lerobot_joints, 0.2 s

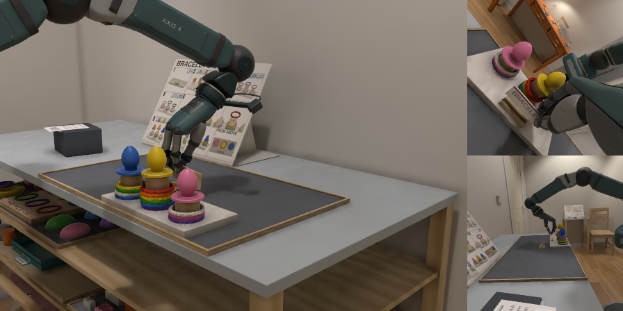R joints -25 54 62 107 161, 513 208 886, -20 13 -97, -76 -65 7, 0, tips 16 41 125, 23 55 125, 7 54 125. Torso joints 551. Base. Camera 551 -781 1135, 7 97 -23, 100 -7 0
{"j1.pos": -25.0, "j2.pos": 53.7, "j3.pos": 62.4, "j4.pos": 106.8, "j5.pos": 160.7, "grip.pos": 0, "thumb_x.pos": 15.7, "thumb_y.pos": 41.1, "thumb_z.pos": 124.7, "index_x.pos": 23.5, "index_y.pos": 54.7, "index_z.pos": 125.2, "middle_x.pos": 7.0, "middle_y.pos": 54.0, "middle_z.pos": 125.4, "t1.pos": 551.4, "forward.pos": 0.0, "left.pos": 0.0, "turn_left.pos": 0.0}

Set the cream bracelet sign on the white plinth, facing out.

{"j1.pos": -24.7, "j2.pos": 55.6, "j3.pos": 61.5, "j4.pos": 107.9, "j5.pos": 159.4, "grip.pos": 0, "thumb_x.pos": 16.7, "thumb_y.pos": 50.1, "thumb_z.pos": 121.7, "index_x.pos": 23.5, "index_y.pos": 51.7, "index_z.pos": 124.2, "middle_x.pos": 6.0, "middle_y.pos": 49.0, "middle_z.pos": 123.4, "t1.pos": 551.5, "forward.pos": 0.0, "left.pos": 0.0, "turn_left.pos": 0.0}
